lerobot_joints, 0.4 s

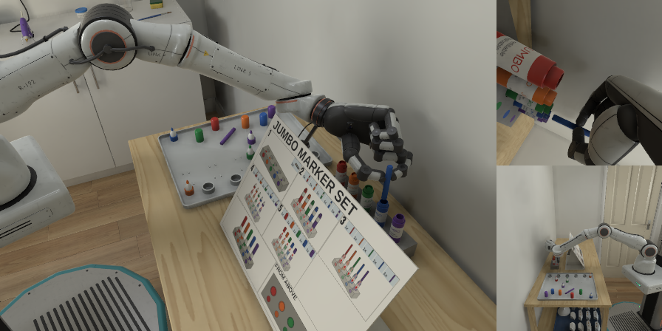R joints 25 63 61 -122 68 23, 686 -582 172, -48 -86 -18, 87 -49 2, 0, tips 24 52 155, 26 77 157, 9 64 90, -14 61 80, -32 60 73. Torso joints 496. Base. Camera 130 -900 715, 44 63 -64, 79 -61 -6
{"j1.pos": 25.4, "j2.pos": 62.6, "j3.pos": 60.6, "j4.pos": -121.9, "j5.pos": 68.3, "j6.pos": 23.2, "grip.pos": 0, "thumb_x.pos": 24.4, "thumb_y.pos": 52.4, "thumb_z.pos": 154.6, "index_x.pos": 26.0, "index_y.pos": 77.4, "index_z.pos": 157.2, "middle_x.pos": 9.1, "middle_y.pos": 63.6, "middle_z.pos": 89.5, "ring_x.pos": -14.4, "ring_y.pos": 61.1, "ring_z.pos": 79.6, "little_x.pos": -31.6, "little_y.pos": 59.6, "little_z.pos": 72.7, "t1.pos": 496.0, "forward.pos": 0.0, "left.pos": 0.0, "turn_left.pos": 0.0}

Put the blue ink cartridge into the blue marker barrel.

{"j1.pos": 25.4, "j2.pos": 63.2, "j3.pos": 60.3, "j4.pos": -122.2, "j5.pos": 68.4, "j6.pos": 23.5, "grip.pos": 0, "thumb_x.pos": 24.8, "thumb_y.pos": 56.6, "thumb_z.pos": 152.6, "index_x.pos": 26.5, "index_y.pos": 73.3, "index_z.pos": 155.1, "middle_x.pos": 9.1, "middle_y.pos": 63.7, "middle_z.pos": 89.8, "ring_x.pos": -14.7, "ring_y.pos": 60.7, "ring_z.pos": 79.8, "little_x.pos": -31.1, "little_y.pos": 59.5, "little_z.pos": 73.0, "t1.pos": 496.0, "forward.pos": 0.0, "left.pos": 0.0, "turn_left.pos": 0.0}
